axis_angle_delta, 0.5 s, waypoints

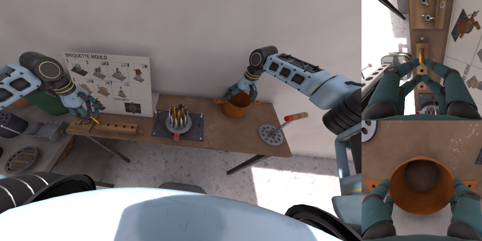R 593 -240 898, 1 0 -100, -9 100 0, 112, tips 20 -67 129, 19 67 130, -19 67 130, -19 -67 130. L 385 433 941, 0 -1 -100, 100 0 0, 5, tips 18 11 131, 19 -10 131, -19 -5 130, -19 6 130. Base. Head 7 57. Camera 122 10 1369, 53 6 -84, 12 -99 0

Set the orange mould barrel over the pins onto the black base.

right position: -0.1 0.0 6.3; rotation: -0.13 0.48 -0.87 0.3; gripper: 10.3; thumb: -0.1 3.5 0.5; index: 0.0 -5.8 0.1; middle: 0.0 -5.5 0.1; ring: 0.0 5.8 0.1
left position: 0.5 -2.8 9.0; rotation: 0.02 0.01 -1.00 1.0; gripper: 0.0; thumb: 0.0 -1.2 -0.5; index: 0.0 1.9 -0.9; middle: 0.0 1.5 -0.8; ring: 0.0 -1.5 -0.8
base: 0.0 0.0 0.0
